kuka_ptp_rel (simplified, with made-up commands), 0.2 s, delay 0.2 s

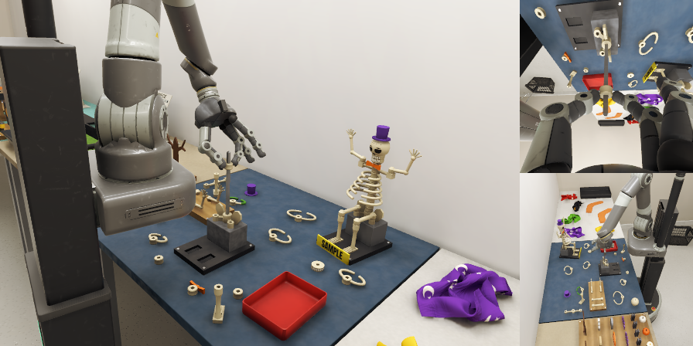R joints -56 12 -14 133 -45 69 39, 346 112 276, 5 -53 -85, 100 5 2, 19, tips 0 -23 175, 30 94 177, 0 19 177, -30 93 176. Torso joints 834. Base. Camera -166 -755 636, 54 76 -37, 82 -57 5

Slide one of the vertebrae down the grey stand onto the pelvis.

PTP_REL {A1 0.43, A2 6.81, A3 0.39, A4 0.13, A5 1.08, A6 -7.76, A7 5.51}
GRIP(2.9)
SET_thumb({thumb_x 0.0, thumb_y 2.8, thumb_z -1.2})
SET_middle({middle_x 0.0, middle_y -4.2, middle_z -2.5})
